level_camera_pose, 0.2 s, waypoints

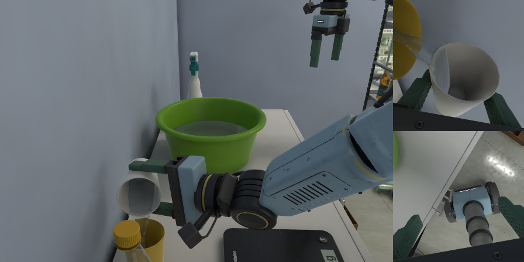R 363 205 909, 0 100 0, 74 0 67, 110. L -103 327 473, -91 14 39, -11 -99 9, 68. Camera 1345, -1 42 91, 100 2 0
R591551477500600500574500567110 L474582368409514539489401509068

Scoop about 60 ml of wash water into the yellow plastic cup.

L474581367409508541491400498058
